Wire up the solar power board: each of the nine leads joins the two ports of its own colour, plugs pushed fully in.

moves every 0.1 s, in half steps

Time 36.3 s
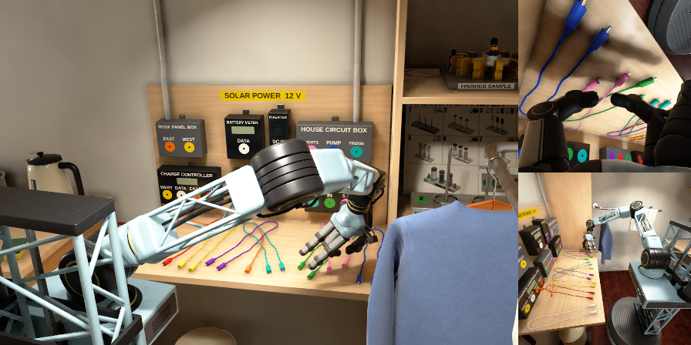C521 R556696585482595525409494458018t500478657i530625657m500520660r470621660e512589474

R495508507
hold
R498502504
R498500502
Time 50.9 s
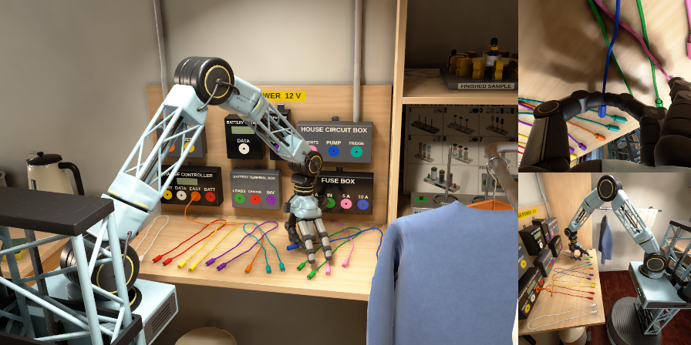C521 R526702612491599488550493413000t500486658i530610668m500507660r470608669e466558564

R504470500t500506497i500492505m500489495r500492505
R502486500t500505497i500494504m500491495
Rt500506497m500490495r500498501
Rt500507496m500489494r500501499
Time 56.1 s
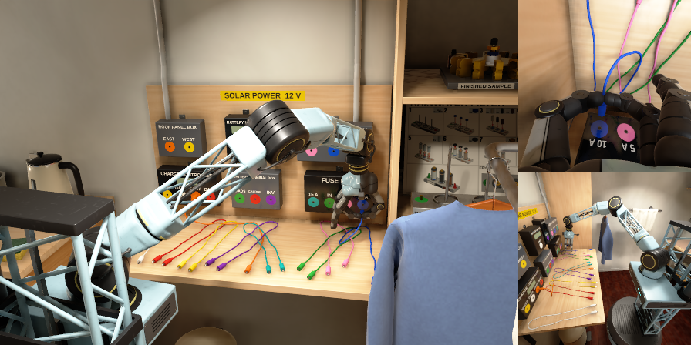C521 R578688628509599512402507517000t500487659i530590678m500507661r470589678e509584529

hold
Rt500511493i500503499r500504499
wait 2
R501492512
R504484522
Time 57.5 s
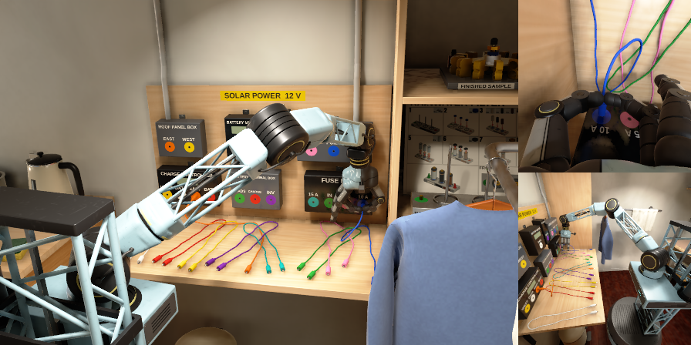C521 R580685636509599512402507518000t500487659i530593677m500507661r470594677e509587536

Rt500514491m500478485
Rt500516489m500475482
Rt500518488m500473480
Rt500519486m500470476
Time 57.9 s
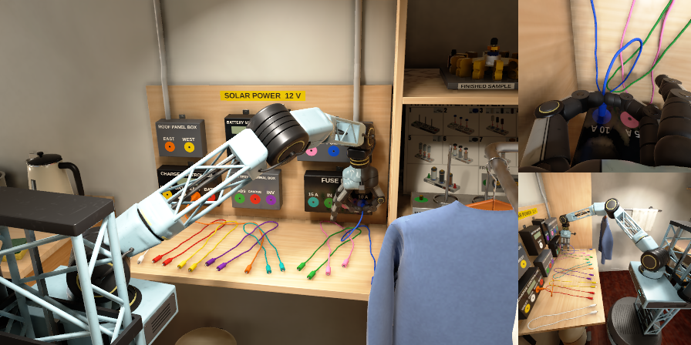C521 R580685636509599512402507518000t500487659i530594676m500507661r470595676e509587536

Rt500521485m500468474
hold
hold
R499498506504498500500
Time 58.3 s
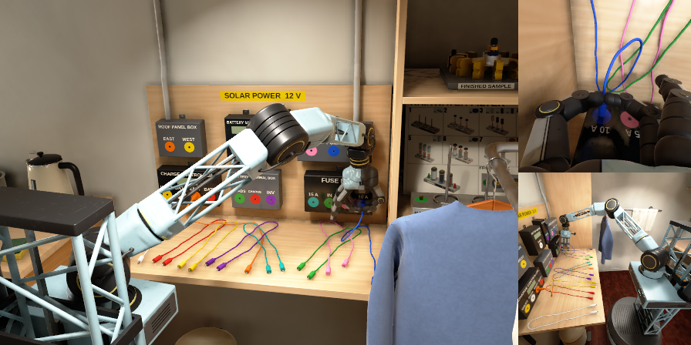C521 R580685636509599512402507518000t500487659i530594676m500507661r470595676e509587536

R497498508508496499500
R497498512510496497500
R498498516508496497500
R498498520
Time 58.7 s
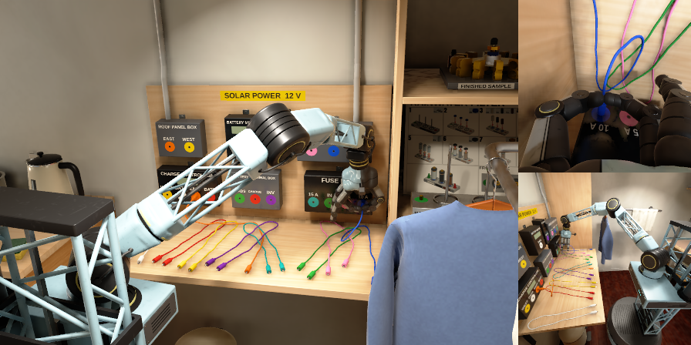C521 R580685637510598518402507516000t500487659i530594676m500507661r470595676e509586533

R500498520
R500498518
R498496520
hold
hold
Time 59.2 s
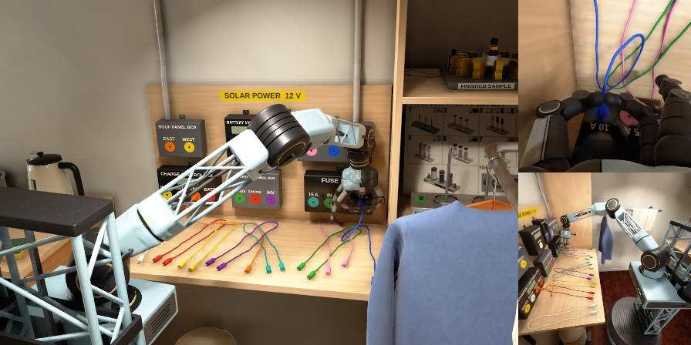C521 R580686637510598517402507516000t500487659i530594676m500508661r470595676e510587534

R498496520
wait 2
R497496514t500518487i500503499m500471477r500503499
R495496509t500508493i500513493m500486488r500514493
R494496505t500496499i500525485m500505497r500523486
R494494501t500491500m500512499r500522486
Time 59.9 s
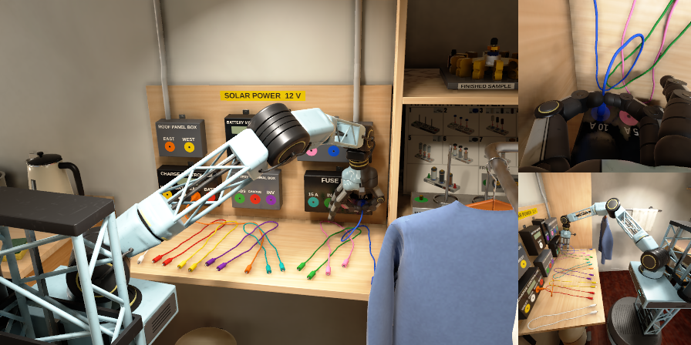C521 R580686637510598518402507516000t500486659i530601673m500507661r470602673e509586533

R495486492t500491500i500515490m500514500r500516489
R494478482t500492500i500510492m500511502r500510492e500486478
R493468469t500497499m500504500r500505495
R488460457500504502500r500503497
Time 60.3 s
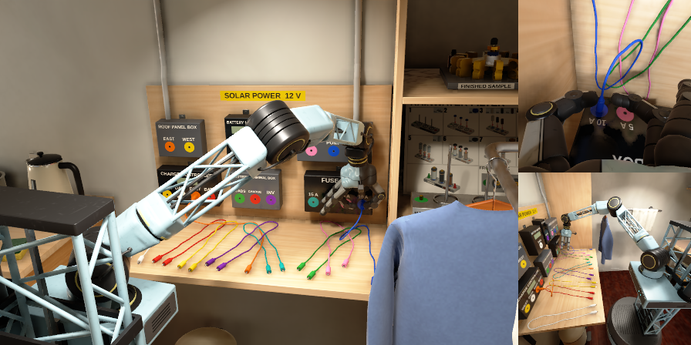C521 R578682635510598518401507515020t500477658i530623658m500520660r470622660e509583529

R478450438502518502500t500501500m500499500r500504496
R466446427502536504500t500501500r500503497
R461454434504556504500r500503497
R461470452505568506500
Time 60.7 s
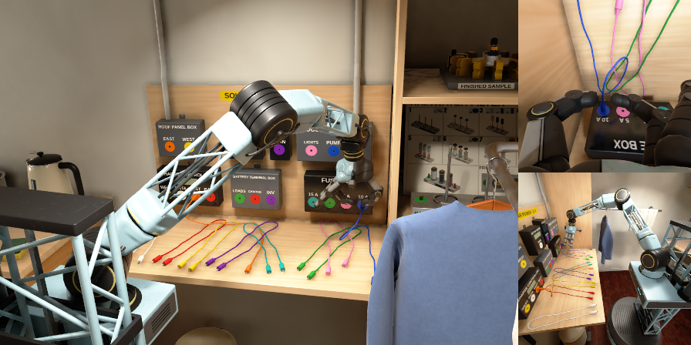C521 R573672621513597518407506538018t500478658i530624657m500520660r470620661e500568519

R462488466505574506500r500503497
R465494471502576504500
R466496477502576502500r500503497e444454526
R468498483502574500500r500503497
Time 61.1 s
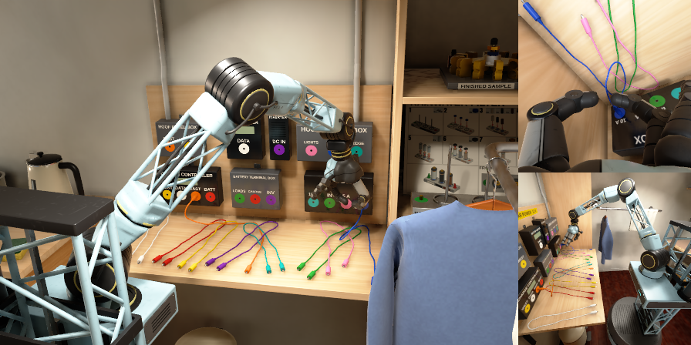C521 R566670615519597513439502579018t500478658i530624657m500520660r470619662e488556522

R470502483502574500500r500503497
R470504485502574500500r500503497
R469504489502574500500r500503497
R469506491502574500500r500504496
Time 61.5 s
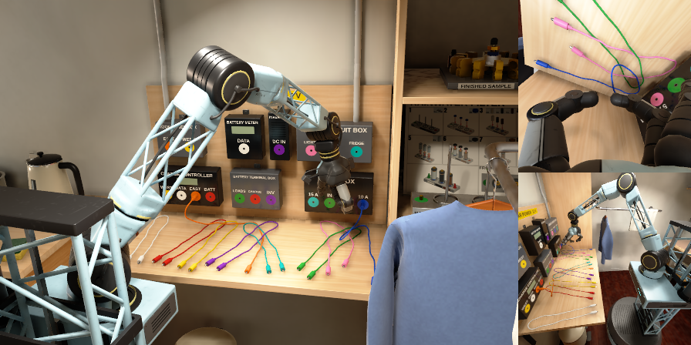C521 R560671612524597504486499599018t500478658i530624657m500520660r470616664e478550530

R469508491502576498500
R469510489502576498500r500506495e470492539
R469512489502576498500e476496539
R471512489502574496500e478500538
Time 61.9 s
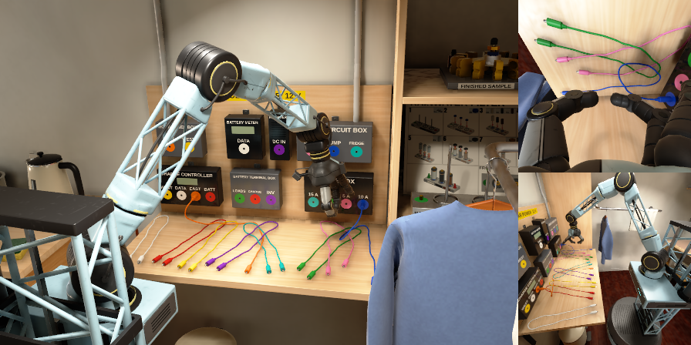C521 R554673610524597493538497592018t500478658i530624657m500520660r470617664e472548538

R469512491500574496500r500505496
R469514491500574496500r500505496
R471516489500576496500r500505496
R471518489500576496500r500505496
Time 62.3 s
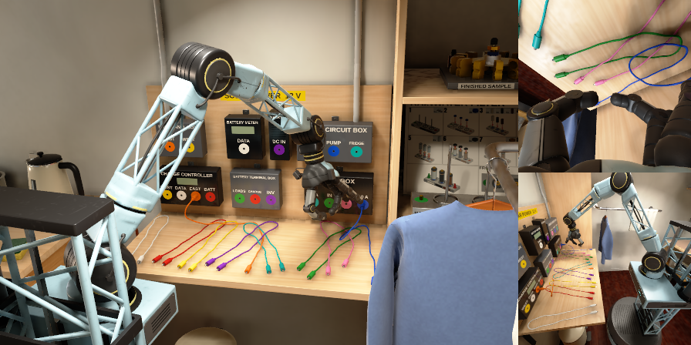C521 R547676608520596482579495561018t500478658i530624657m500520660r470621660e468549546

R469520489500576496500
R467522487498574496500
R466528483498574496500r500502498e501514528
R464530482498574496500e502514524
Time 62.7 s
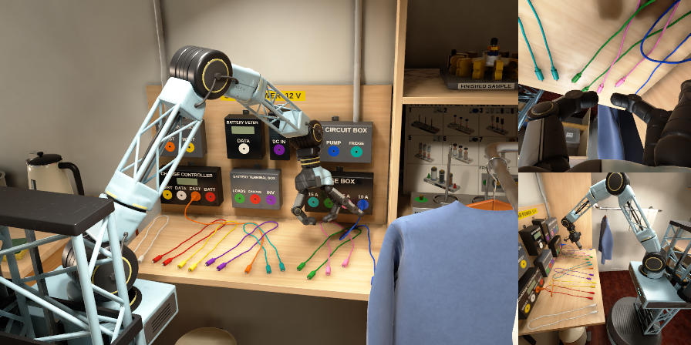C521 R541680605511596473599492513018t500478658i530624657m500520660r470623659e466551553

R461538476498576496500e502514522
R459544470496572496500e500514522
R458556462496562496500e502510518
R461560456496546496500e503508512
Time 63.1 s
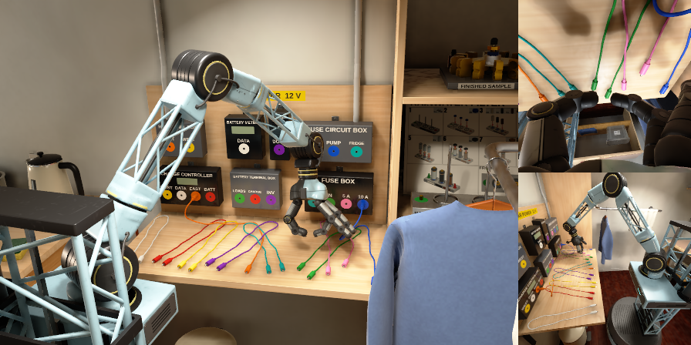C521 R532689599499595469593489464018t500478658i530624657m500520660r470623659e466554557

R470550461498526498500
R481532474498510500500
R493514487
R497508494
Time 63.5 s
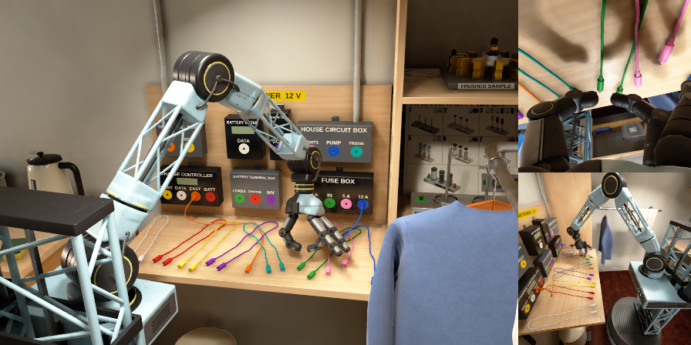C521 R528697593496595468588488453018t500478658i530624657m500520660r470623659e467554557

hold
hold
R500500498
R500500500
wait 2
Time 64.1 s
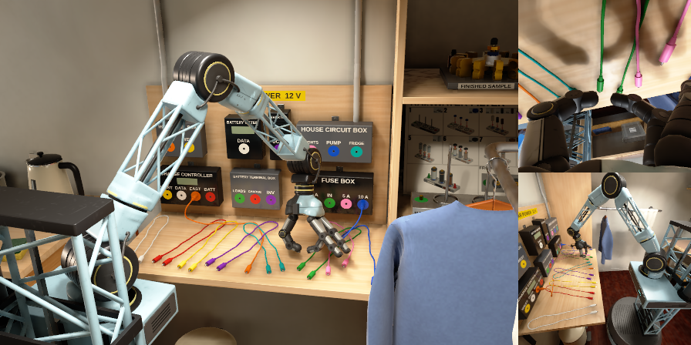C521 R528697593496595468588488454018t500478658i530624657m500520660r470623659e467555557

R500508502506500497500
R501516506510498495500
R503530508515496492500
R503540512519496490500
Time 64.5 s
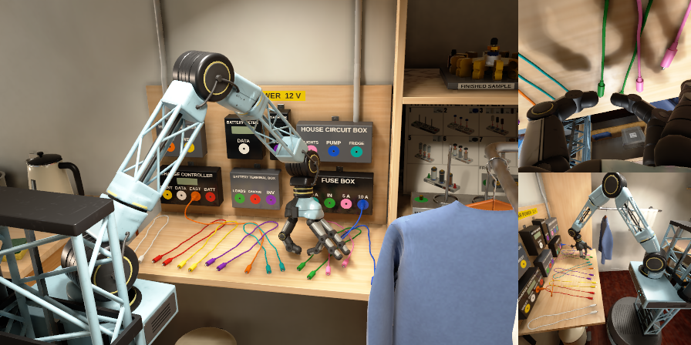C521 R528700594499596473588488454018t500478658i530624657m500520660r470623659e467554557

R503542508517498490500
R500536504513498493500
R500530502
R500524498
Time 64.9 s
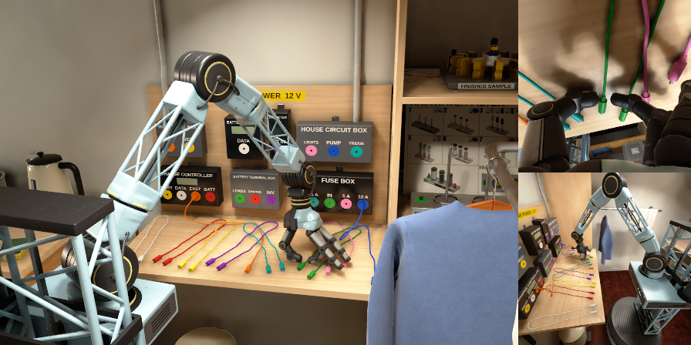C521 R529708595504598482588488454018t500478658i530624657m500520660r470623659e468555556

hold
R498506498
R500506498t500499502
Rt500502501m500497500r500502498
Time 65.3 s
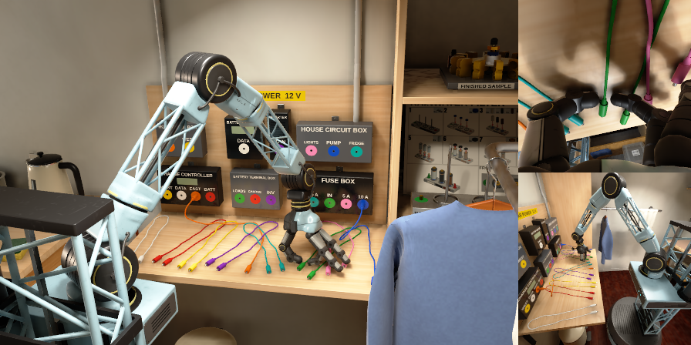C521 R529709595504598482588488454017t500479656i530624657m500520660r470623659e468555557

Rt500503502m500495500
hold
R502504498t500503502m500495500
Rm500495500
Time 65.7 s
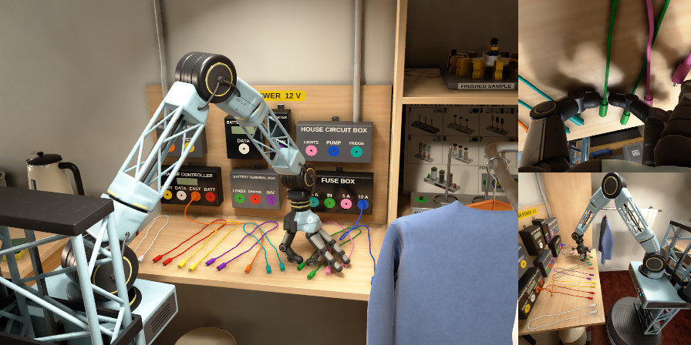C521 R529709595504598482588488454009t500483657i530624657m500515660r470622659e468555557

Rt500502501m500495500
Rt500503501m500495500
Rt500503501m500495500
Rt500503501m500499500
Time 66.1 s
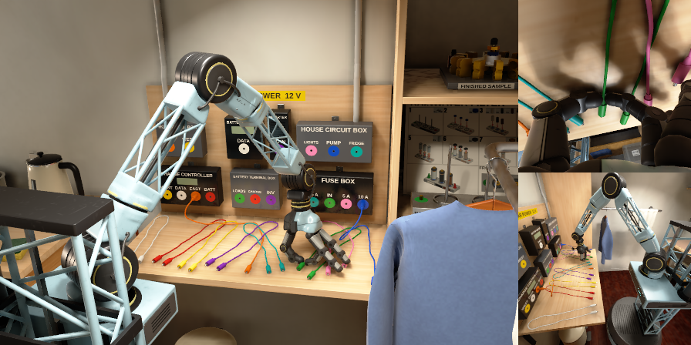C521 R529709595504598482588488454001t500485657i530624657m500510660r470622659e468555557

Rt500501499i500498502m500495497r500501499
R502498498t500502499i500496504m500494496
R500488500i500495504m500494497r500499500
R500474500i500495504
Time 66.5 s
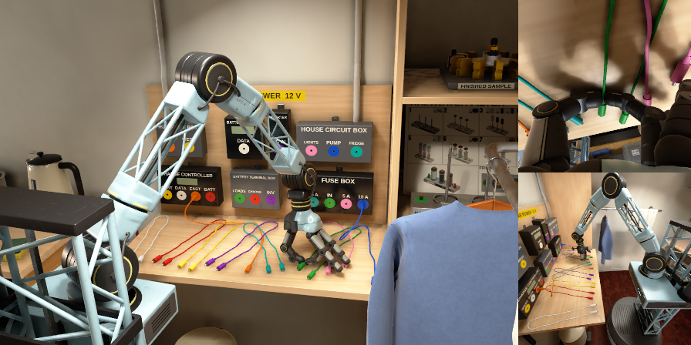C521 R529708595504598482588488454000t500485657i530622660m500509660r470620661e468555556

R500460502i500498502
R502456504i500497502r500502498
R505458506i500496503
R502472504i500498502r500503497
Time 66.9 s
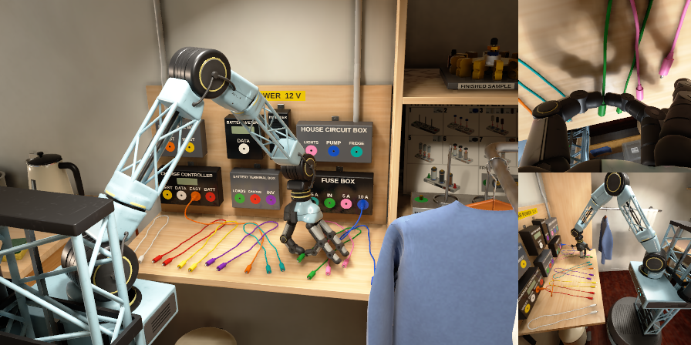C521 R529701596505598482588488454000t500485657i530617663m500509660r470615665e465551554

R502486502i500498502m500495497
R500496500
Ri500500499r500505496
hold
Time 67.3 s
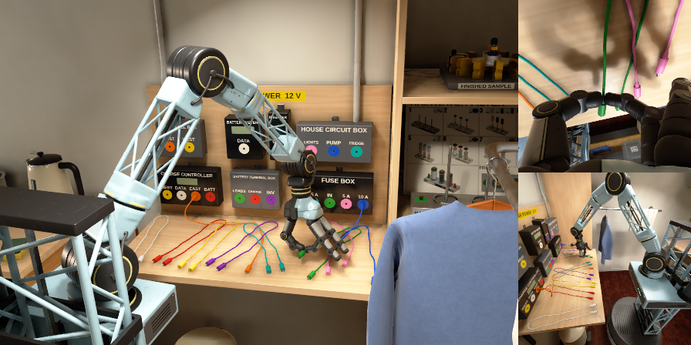C521 R529699596504598482588488454000t500485657i530615665m500509660r470614666e464550553

R500498500
R500490500500494502500i500499501
R502478502502484502500
R504464504502470502500e499484470
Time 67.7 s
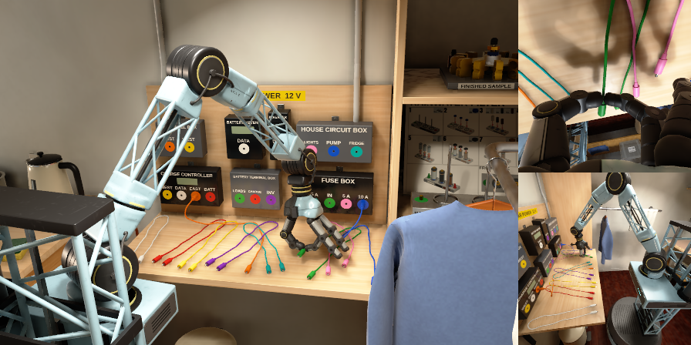C521 R530697596505598483590488459000t500485657i530616664m500509660r470616665e464550552

R507454505502458504500
R511454507500448504500
R511458507500440504500i500501499
R509468509500436504500r500504497
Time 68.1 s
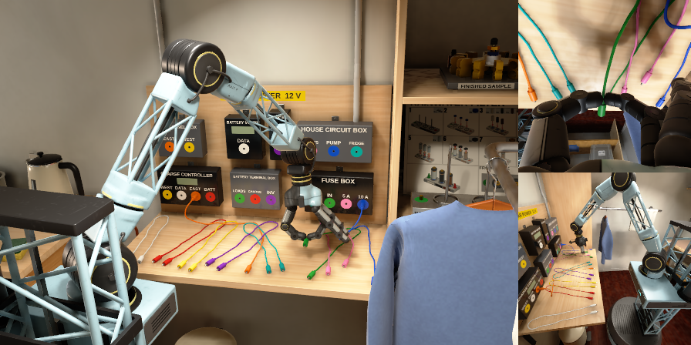C521 R531688598508599485599491492000t500485657i530615665m500509660r470616665e463546545

R509472509500436504500
R509480509500438504500i500502499
R509482509498438504500r500503498
R511484509498438504500i500501499
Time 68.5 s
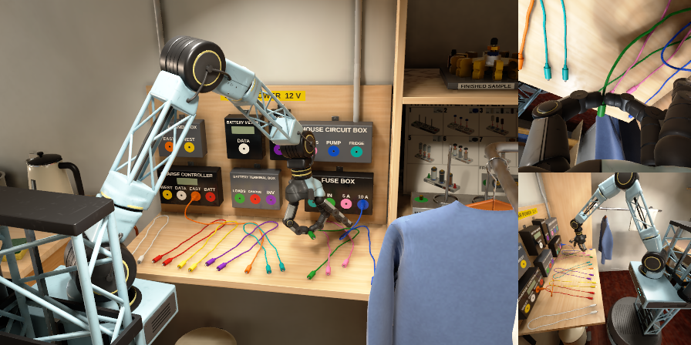C521 R533683599511599489593493535000t500485657i530618663m500509660r470619662e463544540

R511486511500436504500i500501499
R509490509500436502500e517500470
R509490509498438502500i500501499r500499500
R509492511498438502500
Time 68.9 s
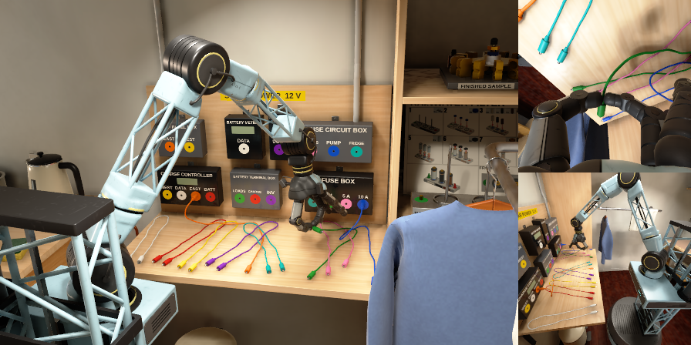C521 R535681601513599493569496572000t500485657i530618663m500509660r470620661e466544535

R509494513498438502500t500503499i500499501m500494497r500498502
R509494511498436502500i500499501r500498502
R511494511498436502500t500504498i500498502m500493496r500497503
R511496513498438502500m500494497r500499501
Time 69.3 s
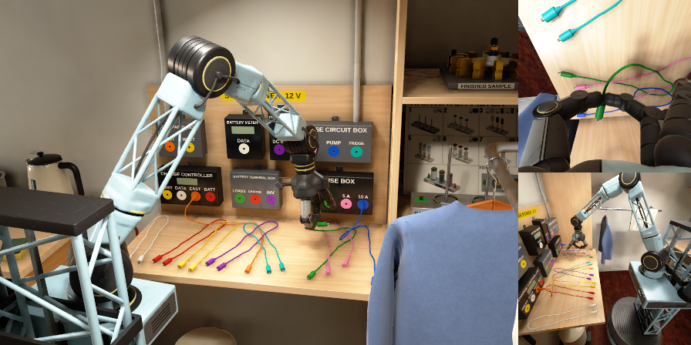C521 R537680604514599498531498595000t500486657i530617663m500507659r470617663e470545531

R511498513498438500500i500499501m500493497
R509498513498438500500t500505498i500501499m500493496r500502498e528510475
R510498515500436500500i500502498m500492496r500501499
R512500515498436500500t500506497m500491495
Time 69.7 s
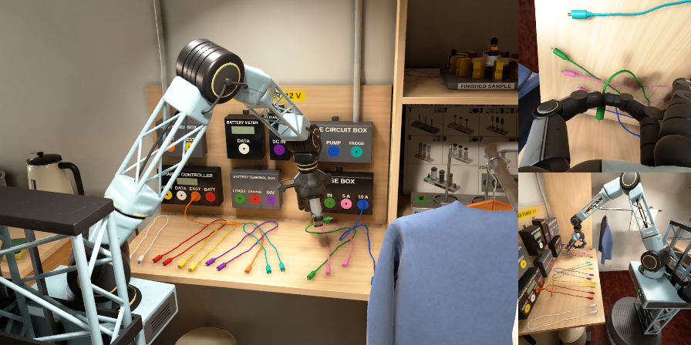C521 R539679607513599502487500599000t500486658i530617664m500507660r470617664e475547526

R512500517498436500500t500506497i500499501m500490495
R510500519498438498500t500507497i500496503m500489494r500502498
R512502519500438498500
R512504521498436498500t500508496i500499500m500487493r500502499
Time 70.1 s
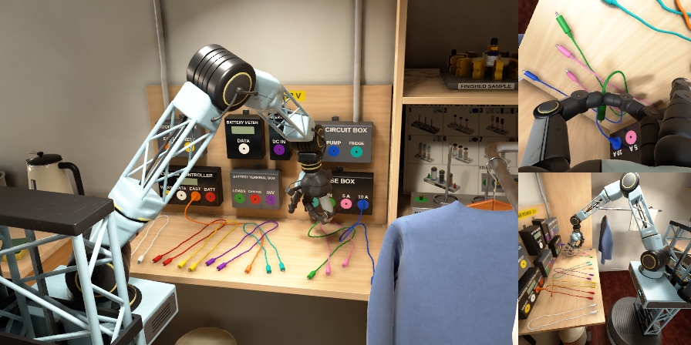C521 R542679611512599506446502584000t500486658i530614666m500507660r470614666e481550523

R513506525498436498500t500509495i500499501m500486492
R515510531498436498500i500497502m500485491r500503498e545536485
R516512535500438496500e549542489
R518516542500438496500t500510494i500499501m500484490r500499501e550548499
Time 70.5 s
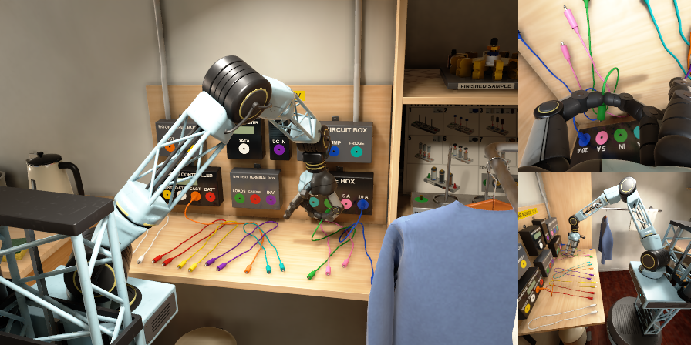C521 R545681616510599509415504552000t500486658i530612667m500507661r470617664e490558520

R519520552500440496500t500511494i500498501m500483489
R521526566500450496500
R522528574500464496500t500512493i500500499m500482488
R514520561500480496500i500498501m500481487r500499500
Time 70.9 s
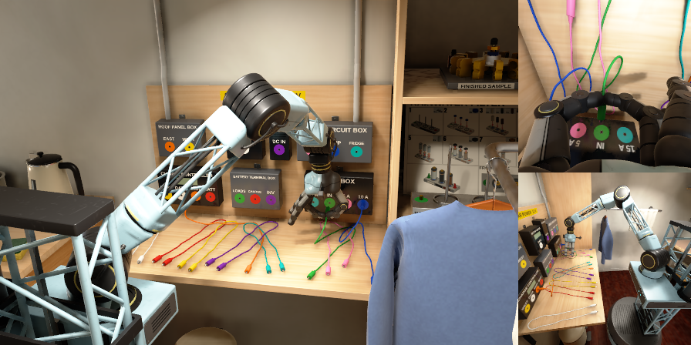C521 R549686629509599512402506519000t500487658i530610668m500507661r470616665e499569525

R510512539t500513492i500497502r500499501
R506504518i500496503m500480486
R503502508i500495503m500479485r500495503
Rt500511493i500493504m500482488
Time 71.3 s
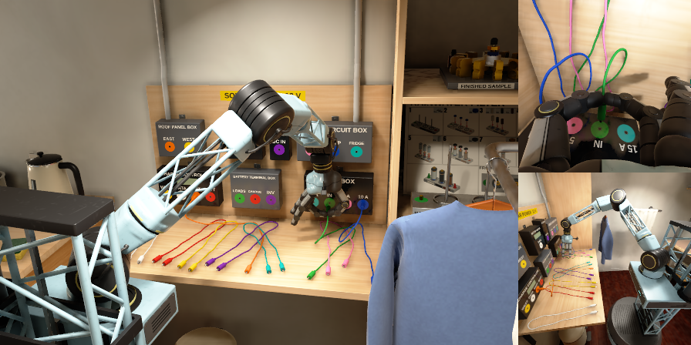C521 R550688634509599512402507516000t500487658i530607670m500507661r470614666e501572530

R498498502t500510494m500484490r500494504
Ri500493504r500492505
Ri500494503r500492505
hold
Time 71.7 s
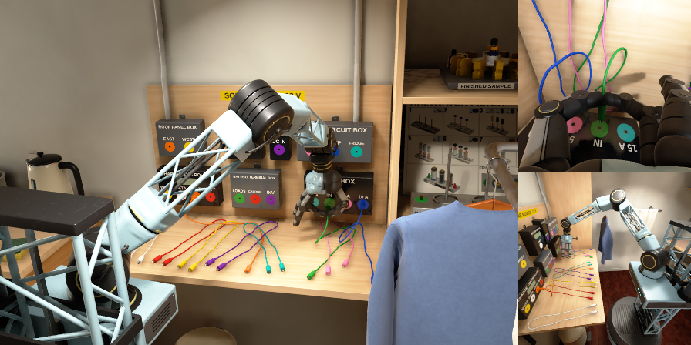C521 R550688635510599512402508516000t500487658i530599675m500507661r470605672e500572530

R500500500
Ri500497501r500497501
hold
Rr500497501
R501502506r500496502
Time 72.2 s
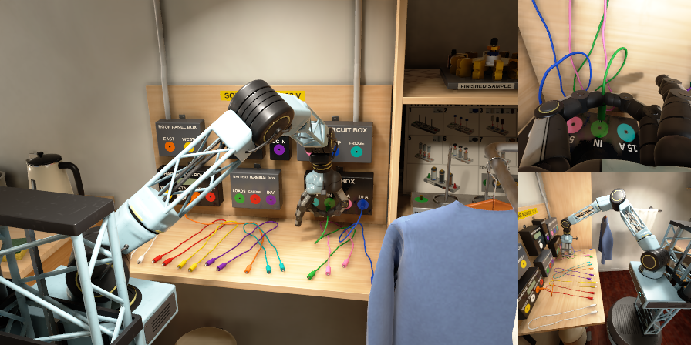C521 R550688635510599512402508516000t500487658i530595676m500507661r470599674e501572530

R502504516498502502500
R502504524496504502500r500496502
R503504526
R506500521
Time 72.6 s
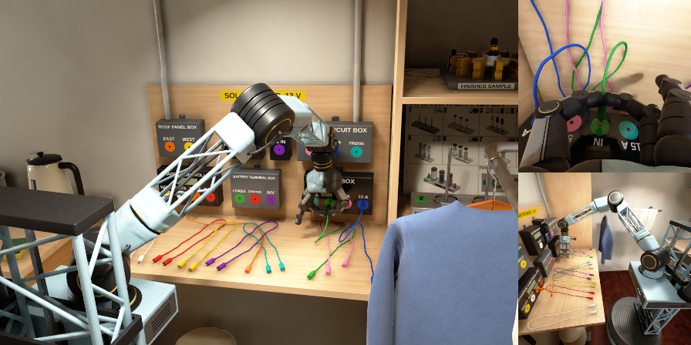C521 R551689639509599510402507518000t500487658i530595676m500507661r470595676e501575534

R506500516
R505500514
R502500516
hold
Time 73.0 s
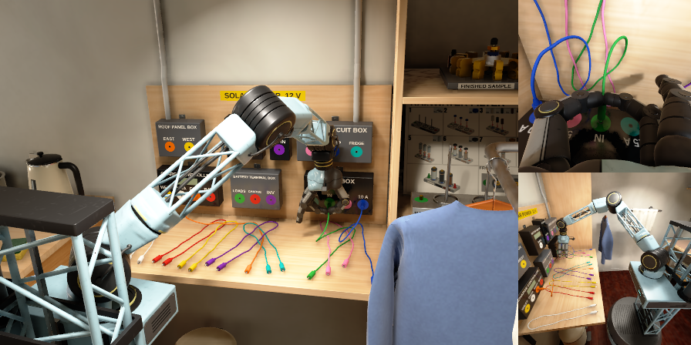C521 R552689642509599510402507518000t500487658i530595676m500507661r470595676e502577537

R501498506
hold
R500498502
hold
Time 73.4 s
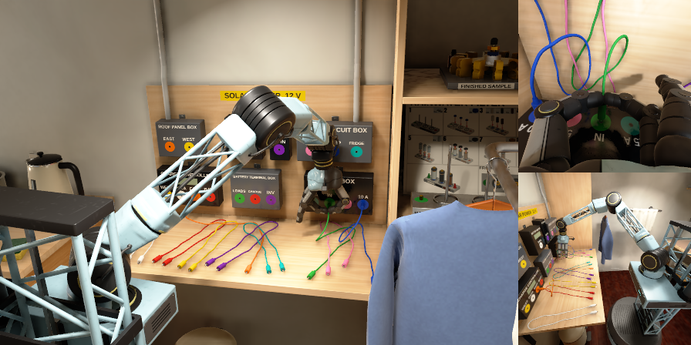C521 R552689642509599510402507518000t500487658i530595676m500507661r470595676e502577537

Rt500513492m500480487
Rt500514491m500478484
Rt500516489m500475481
Rt500518487m500472478
Rt500521485m500468474
R498494504504498500500
R498490504508498499500
R496484504512498499500t500521485
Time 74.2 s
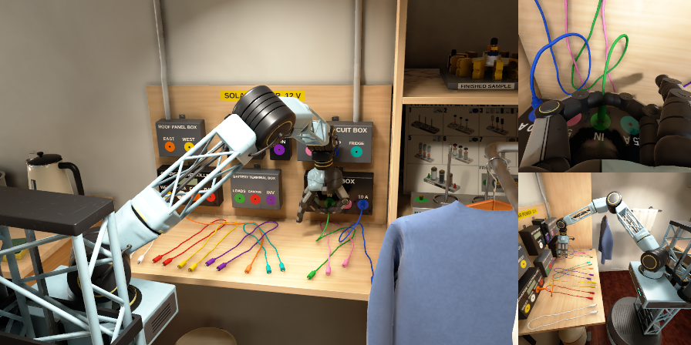C521 R552688642509599512402507517000t500487659i530595676m500507661r470595676e502576536

R497482508512496499500
R499482514510496497500
R500484520508498497500
R500490522t500520486m500469475
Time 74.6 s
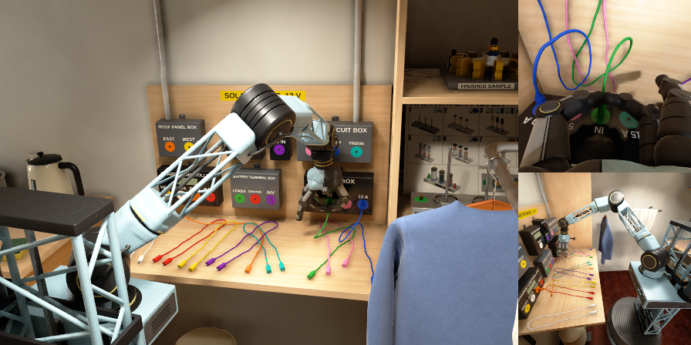C521 R552686643510598518402507516000t500488659i530595676m500507661r470595676e502575533

R500492524t500518488i500502499m500472479r500501499
R502496520t500516489i500504498m500475482r500503498
R500494522t500514491i500506497m500478485r500506497
R500496522502498500500t500512493i500507497m500481488r500508496
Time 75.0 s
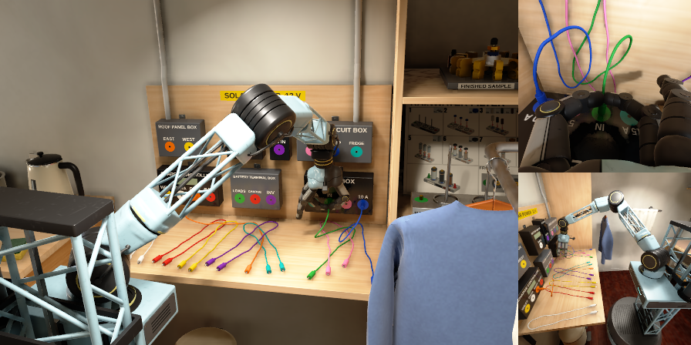C521 R552686644510598518402507516000t500488659i530598675m500507661r470597675e502575534

Rt500509494i500508496m500485490r500508496
Rt500507496i500508495m500488493r500508495
Rt500505497i500509495m500492496r500509495
Ri500509494r500509494
